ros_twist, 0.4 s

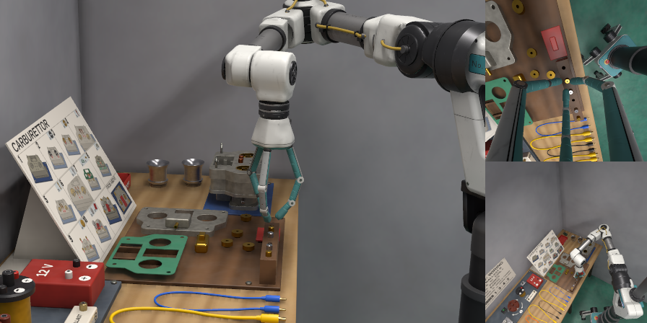R 296 -335 86, 0 0 -100, -18 98 0, 20, tips 0 -17 199, 14 8 199, -14 8 199. Base. Camera 1109 966 644, -48 -83 -28, -87 49 2

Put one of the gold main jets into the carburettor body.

twist: {linear: {x: -0.001, y: 0.004, z: 0.000}, angular: {x: 0.00, y: 0.00, z: 0.00}}
gripper: {position: 0.020}
thumb: {thumb_x: 0.000, thumb_y: 0.000, thumb_z: 0.000}
index: {index_x: 0.000, index_y: 0.000, index_z: 0.000}
middle: {middle_x: 0.000, middle_y: 0.000, middle_z: 0.000}
cmd_vel: {linear: {x: 0.000, y: 0.000}, angular: {z: 0.000}}
